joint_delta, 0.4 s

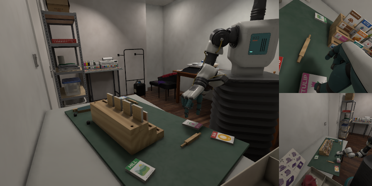R joints -11 14 132 -15 -87 49, 358 -339 86, 15 -1 -99, 71 -69 11, 43, tips 15 7 124, 15 86 126, 6 44 74, -10 40 66, -21 39 59. Torso joints 395. Base. Camera 1031 -403 387, -92 -27 -29, -27 96 -4

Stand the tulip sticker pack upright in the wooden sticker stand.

R511451500553484307501t500500500m500500499r500500500l500500500 B500500500
